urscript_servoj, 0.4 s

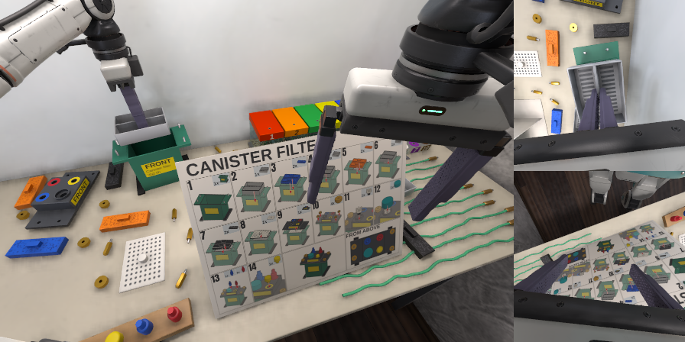R joints 113 31 -85 110 -65 98 -97, 361 -91 273, 0 0 -100, 0 100 0, 128. L joints 91 45 -73 56 81 -105 -43, 574 412 197, 0 0 -100, 81 59 0, 4. Torso joints 395. Base. Head 12 45. Camera 149 17 516, 69 14 -71, 20 -98 0
servoj([1.9724, 0.5345, -1.4817, 1.9247, -1.1403, 1.7148, -1.7016]) # right
rq_move(0) # right
servoj([1.5946, 0.7781, -1.2818, 0.9774, 1.4118, -1.8291, -0.7585]) # left
rq_move(247) # left
set_torso([0.395])
set_base([0.000, 0.000, 0.0000])
set_head([0.2047, 0.7859])

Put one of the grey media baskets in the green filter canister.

servoj([1.5834, 0.7751, -1.2820, 0.9711, 1.4086, -1.8176, -0.7628]) # left
rq_move(254) # left
set_base([0.000, 0.000, -0.0001])
